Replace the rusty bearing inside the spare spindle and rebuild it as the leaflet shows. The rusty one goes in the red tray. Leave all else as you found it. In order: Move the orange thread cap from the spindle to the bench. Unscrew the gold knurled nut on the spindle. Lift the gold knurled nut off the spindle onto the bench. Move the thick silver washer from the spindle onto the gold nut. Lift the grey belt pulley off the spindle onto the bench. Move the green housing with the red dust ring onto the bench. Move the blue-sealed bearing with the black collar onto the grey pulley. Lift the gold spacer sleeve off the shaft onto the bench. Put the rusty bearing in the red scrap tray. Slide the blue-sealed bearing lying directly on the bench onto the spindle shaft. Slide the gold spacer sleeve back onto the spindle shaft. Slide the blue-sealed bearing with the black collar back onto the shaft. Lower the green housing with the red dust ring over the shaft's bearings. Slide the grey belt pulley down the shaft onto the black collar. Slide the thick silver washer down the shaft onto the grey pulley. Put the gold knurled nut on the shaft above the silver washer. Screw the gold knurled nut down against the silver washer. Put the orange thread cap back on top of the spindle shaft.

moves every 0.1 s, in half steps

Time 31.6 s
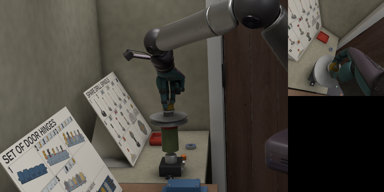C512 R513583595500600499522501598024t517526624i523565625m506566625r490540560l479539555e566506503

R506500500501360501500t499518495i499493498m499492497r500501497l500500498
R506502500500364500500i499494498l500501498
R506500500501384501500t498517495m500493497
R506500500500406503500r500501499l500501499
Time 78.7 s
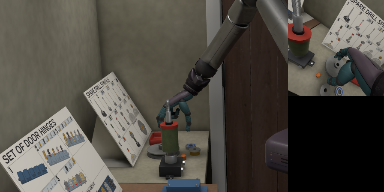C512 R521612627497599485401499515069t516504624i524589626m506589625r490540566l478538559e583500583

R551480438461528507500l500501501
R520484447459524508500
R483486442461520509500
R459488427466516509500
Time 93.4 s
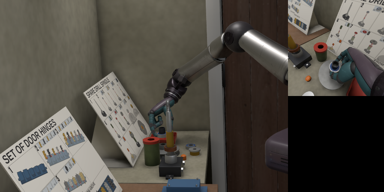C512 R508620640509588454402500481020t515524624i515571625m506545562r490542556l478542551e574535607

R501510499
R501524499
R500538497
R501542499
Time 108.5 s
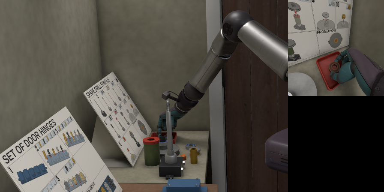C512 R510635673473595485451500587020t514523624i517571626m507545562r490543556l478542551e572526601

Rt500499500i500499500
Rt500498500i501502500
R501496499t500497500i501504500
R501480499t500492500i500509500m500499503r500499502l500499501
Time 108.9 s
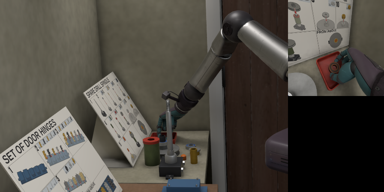C512 R510635673473595485451500587024t513520624i517573626m507545562r490543556l478542551e572526601

R504458496t501492500i499508500m500499506r500500504l501498505
R508428486500496500500t501495500i499505500m500500507r500499504l500499504
R513408469500490503500t501499500m500500506r500497504l501498504
R525416439497480506500m500500505r500497504l500499504e542426468
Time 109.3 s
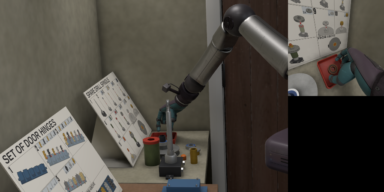C512 R510625671473595485450500586035t514513624i516581626m507544570r490541561l478540555e573520597

R541444414494472506500m500499504r500499505l500499504e566430483
R557486400493466507500e584448505
R571518402490464510500e595472528
R586542425488468513500e594498546
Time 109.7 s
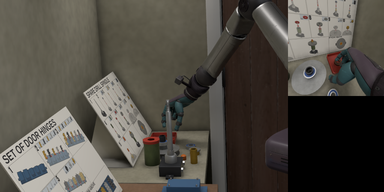C512 R518620656473593477436500577034t514513624i516581626m507543574r490540566l478539559e586510596

R597552451486474514500e586520555
R589550477486482514500e569530552
R571542493489490512500e549530541
R544526498
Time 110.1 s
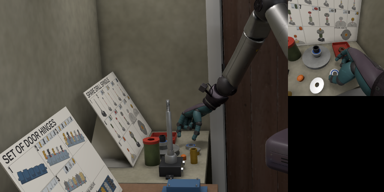C512 R532628650469589467427500569034t514513624i516581626m507543574r490540566l478539559e598513604

hold
hold
hold
hold
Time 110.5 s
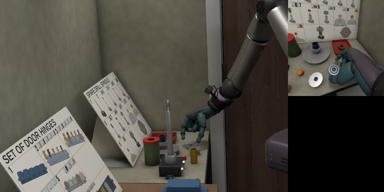C512 R535629650468588466427500568034t514513624i516581626m507543574r490540566l478539559e600514606

R501512501
R501524501
R500534500
R500534500
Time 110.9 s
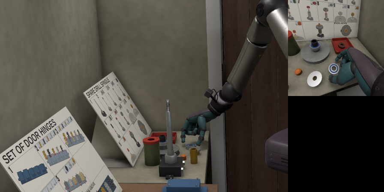C512 R535633650468588466427500568034t514513624i516581626m507543574r490540566l478539559e600517607

R500524500
hold
hold
R501500499
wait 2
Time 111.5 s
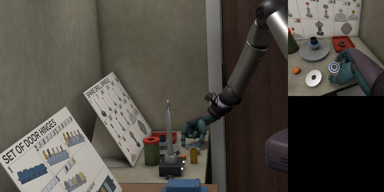C512 R535636650468588466427500568034t514513624i516581626m507543574r490540566l478539559e600519609

R503498497t500512500i499488499
R504498496500498500500
Rt501501500i500499500
Rt501507499i501493499m500500499r500500499
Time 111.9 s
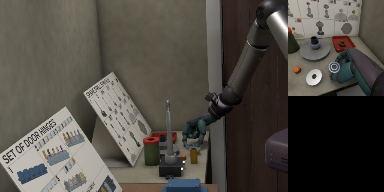C512 R535636650469588466426500568024t515520624i515574625m507543574r490540566l478539559e600519609

Rt502518496i503482496m500500497r500500497l501501498
Rt503528492i504472491l501501497
Rt502527492m500500497r500500497
Rt502528491i503473491m500500497r500500497l501501498
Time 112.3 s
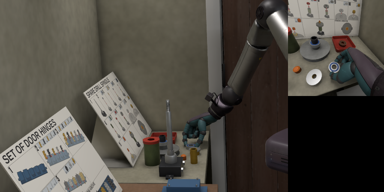C512 R535636650469588465426500568019t515523624i516571625m507543570r490540562l479540556e600519609

Rm500500497r500500497l501501498
R500494497t503528491m500500497r500500497l500500498
R500478497m500500497r500500497l500500498
R500454497
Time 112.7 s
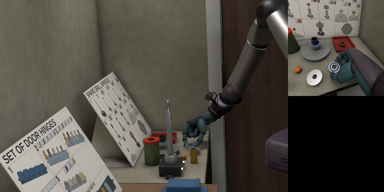C512 R535634650469588465426500568019t515523624i516571625m507544566r490540559l479540553e600518609

R500420494m500500497r500501498l500501498
R497390489500498500500
R494368480500496500500
R491360472500492500500t504527491m500501499r499501499l500501499
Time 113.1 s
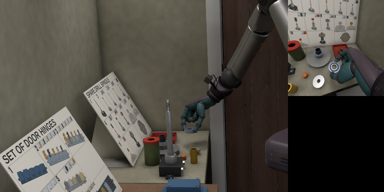C512 R534617648469588465426500567019t515523624i516571625m507544563r490541557l478541552e600508600

R486360462499488501500e494424411
R483362454499486501500
R480364445500484500500r500502499
R477368440500482500500
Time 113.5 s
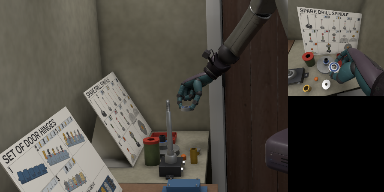C512 R531594640471588463421500561019t516523624i516571625m507545563r490543556l478542551e600496585

R474370434500482500500
R472376428499480499500
R467388416499478499500
R464404402500476500500
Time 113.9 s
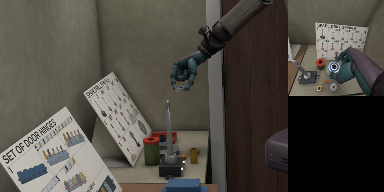C512 R526574628476589460414500551019t516523624i516571625m507545563r490543556l478542551e602488571

R458432388499476501500
R453460375499476501500
R452492374500476500500
R453516378500478500500
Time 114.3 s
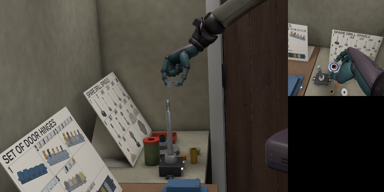C512 R518568608482589457408500539019t516523624i516571625m507545563r490543556l478542551e604484562

R462528398500482500500
R473528421499488501500
R486518454
R495508479500496500500
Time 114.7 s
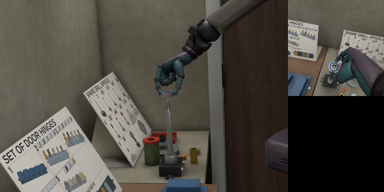C512 R514573596484588456406500533019t516523624i516571625m507545563r490543556l478542551e603484559

hold
hold
hold
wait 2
R503518500
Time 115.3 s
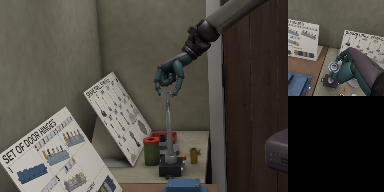C512 R514573595485588456405500532019t516523624i516571625m507545563r490543556l478542551e603484559

R501536501
R501556501
R501564501
R501568499
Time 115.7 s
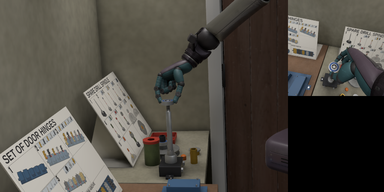C512 R513581596485588456405500532019t516523624i516571625m507545563r490543556l478542551e601485564

R503572497
R503586497
R503604500e465536563
R501622499
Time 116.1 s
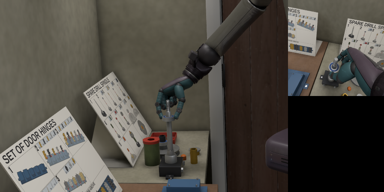C512 R513595596485588456405500532020t516523624i516571625m507545563r490543556l478542551e597489572

R501628499
R501612499
R503588497t501528491
R503554497
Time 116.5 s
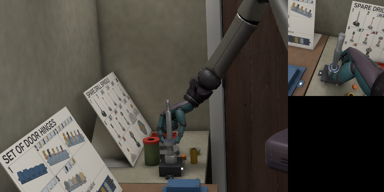C512 R513614596485588455405500532020t516523624i516571625m507545563r490543556l478542551e591498585

hold
hold
R503500500
hold
hold
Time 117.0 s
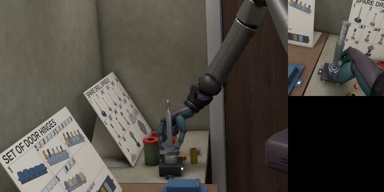C512 R513617596485588456405500532020t515523624i516571625m507545563r490543556l478542551e591500587

Rt501514497i501486497
Rt499500500i500499500
Rt500498500i500502500
R504500504t500496500i500504500
R509500520t500491500i500508500m500499503r500499502l500499501
R517500543i500508500m500500506r500496504l501498505
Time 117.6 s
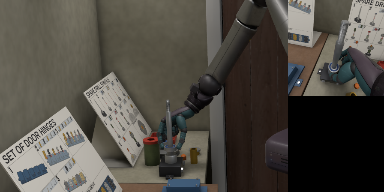C512 R514618596485588456405500532028t515518624i515576625m507544564r490543556l478542551e591500588

R533500576499498501500i500504500m500499507r500499505l500499503
R549502599499496501500t501499500m500500506r500499503l501498503
R573508592500486500500m500500505r500501504l501498503e513522532
R588512567500478500500e516520532
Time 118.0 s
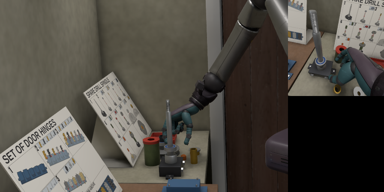C512 R520618610486588455405500530034t515513624i516581625m507544572r490541562l479539556e593503592

R584514525500474500500r500501503l500500502
R569514494500476500500r500500502
R541510484500484500500m500500501l500500501
R521504487r500499501l500500501
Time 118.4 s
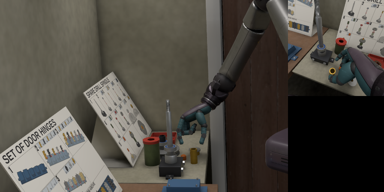C512 R533620612492588454401500517034t515513624i516581625m507544574r490541565l479539558e596504595

Rr500499501l500500501
hold
hold
hold
R501516499t500505500i500495500
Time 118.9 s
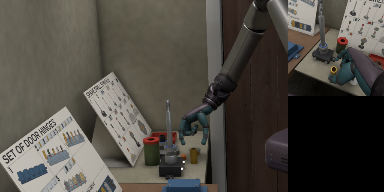C512 R533621612493588454401500516034t515513624i516580625m507544574r490540566l478539559e596504595

R501534499
R501548499t500505500i500495500
R501548499t500504500i500496500
R501534499t500503500
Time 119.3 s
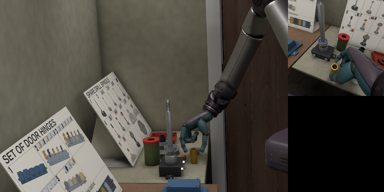C512 R533628612493588453401500515024t515519624i516574625m507544574r490540566l478539559e595508599

Rt500506499i500494499m500500499
Rt499501500i499499500m499500500
Rt500509499i500491499m500500499r500500499l501501499
Rt500499501i500502501m500500501r500500501l501500500
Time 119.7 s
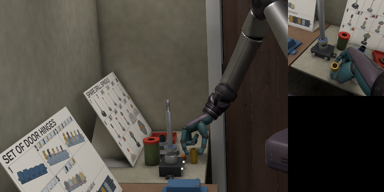C512 R533629612493588454401500516015t515525624i515568625m506544574r490540565l479539559e595510600

Rr500500501
Rt500502500i500497500l500500501
R503500500500498500500t500505500
Rt500505500
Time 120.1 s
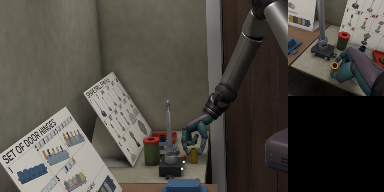C512 R534629612493588454401500515013t515527624i515566625m506544575r490540566l479539560e595510600

Rt500504500i500496500
Rt500504500i500496500
R501498499t500502499i500498499
Rt500508498i501492498m500500498r500500498l500500498
Rt501514496i502486496m500500497r500500497
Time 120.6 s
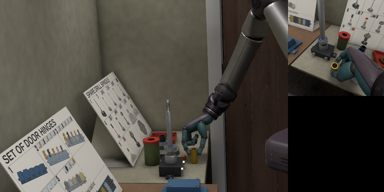C512 R534630612493588453401500515009t515529624i515564625m506544574r490540566l479539559e595510601

R501486499t501516495i502485495m500500497r500500497l501500497
R501466499t502517495i502484495m500500497r500500497
R501434499500502500500m500500497r500500497l501501497
R501400501m500500497r500500497
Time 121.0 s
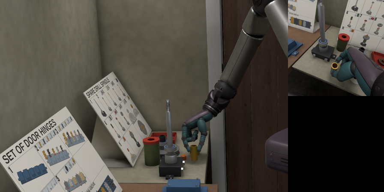C512 R534625612493588453401500515008t515530624i515563625m507544570r490540562l479539556e596507598

R501374499m500500497r500500497l500500498
R501360499m500500497r500500497l500500498e518428412
R498354496
R496352493500502500500m500500497r500501498l500501498
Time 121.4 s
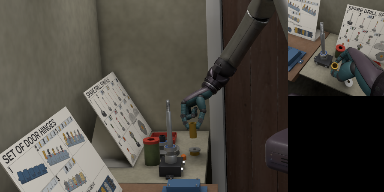C512 R533604612493588454401500516008t515530624i515563625m507544567r490540559l479540553e599495584

R491352489
R484352482500506500500m500500497r499501498
R474356475500508500500
R461362466500512500500m500501499r500501499l500501499
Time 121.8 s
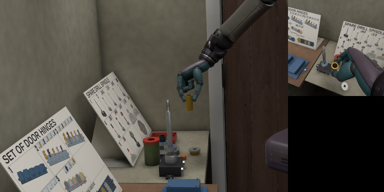C512 R531579610491589455402500519008t515530624i515563625m507544563r490541557l479541552e603487569

R445386450499516501500
R428424437499520501500
R425464431499518501500r499502499
R434498439500514500500
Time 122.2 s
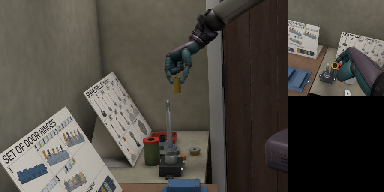C512 R520565601487588455404500528008t515530624i515563625m507545563r490542556l478542551e606483558

R455512457500510500500
R478512476
R493506490
hold
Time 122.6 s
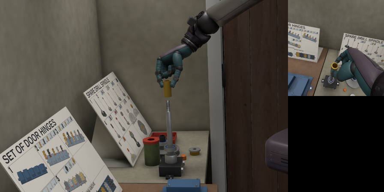C512 R514566595485588456405500532008t515530624i515563625m507545563r490543556l478542551e605483557

hold
hold
hold
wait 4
R503514500
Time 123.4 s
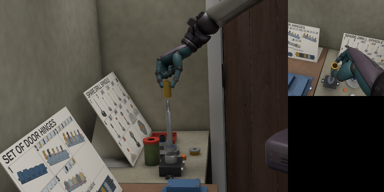C512 R514567595485588456405500532008t515530624i515563625m507545563r490543556l478542551e605483557

R503532500
R503552500
R503560500
R503564500
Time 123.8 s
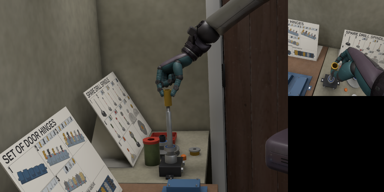C512 R513575596485588456405500532008t515530624i515563625m507545563r490543556l478542551e603484560

R501566499
R501578499
R501594499
R504612498
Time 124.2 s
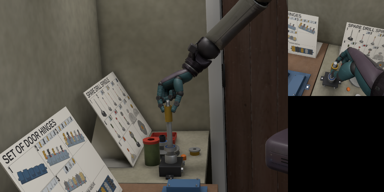C512 R513589595485588455405500532009t515530624i515563625m507545563r490543556l478542551e599487567

R504618498e462540572
R504604498
R503582500
R503548500
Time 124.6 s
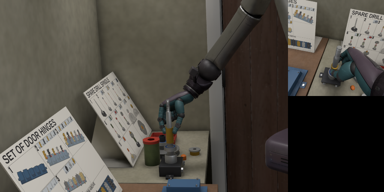C512 R513606595485588455405500532009t515530624i515563625m507545563r490543556l478542551e594493578

hold
R503506500
hold
hold
hold
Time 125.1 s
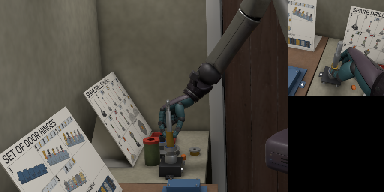C512 R513608595485588456405500532009t515530624i515564625m507545563r490543556l478542551e593495580

Rt501508498i501492498
Rt499500500i500499500
Rt500498500i500502500
R503498503t500496500i500504500
R509498520t500490500i500510500m500500502r500499502l500499501
R514500541500498500500t500485500i500515500m500501504r501496504l501497503
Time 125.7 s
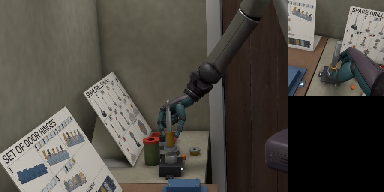C512 R514608597485588456405500532021t515522624i515572626m507545564r490542557l478541551e593495581

R519502576500494500500t500488500m500500506r500499505l501498505
R516506604500486500500t500494500i500506500m499500506r500499503
R508514624500474500500m499499505r500501504l500500502
R496520629500464500500m500499504r500501503l500500502
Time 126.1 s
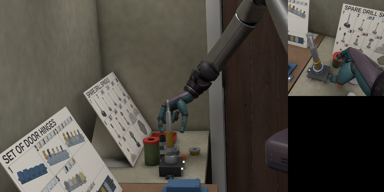C512 R516609614489588455403500523034t515513624i515580626m506545572r490541562l479539556e592500588

R481524618500458500500m500499503r500501503
R473526604500454500500r500500502l500500502
R467526590500454500500
R466526581500454500500r500499501l500500502
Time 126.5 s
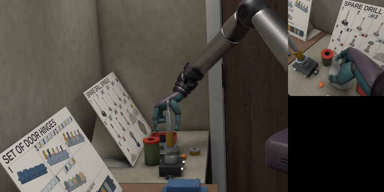C512 R511613631501588453400500497034t515513624i515581626m506544574r490541565l478539558e584516601

R472522567500462500500r500499501
R479516551500472500500l501500501
R488508530500484500500
R495502511501492501500
